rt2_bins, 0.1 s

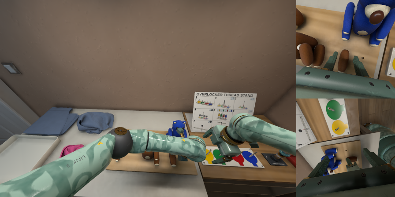R 381 -283 180, 13 15 -98, -99 -1 -13, 106. L 405 -136 74, 34 16 -93, 0 -99 -17, 49. Base. Camera 142 4 657, 79 4 -62, 5 -100 0

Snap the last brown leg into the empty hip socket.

0 128 128 128 128 128 128 10 130 129 122 128 128 128 141 128 128 128
